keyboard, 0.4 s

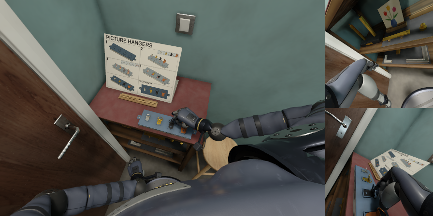R 55 626 325, -47 83 29, -62 -55 56, 0, tips 21 44 80, 18 47 124, 6 44 74, -10 40 66, -22 38 60. L -130 895 138, 0 100 0, 37 0 -93, 96, tips 15 12 123, 21 -106 124, 4 -106 125, -13 -107 122, -28 -104 102. Base. Head -22 57. Camera 1536, 0 84 54, 100 0 0

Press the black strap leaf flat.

R> a1 f10 s11
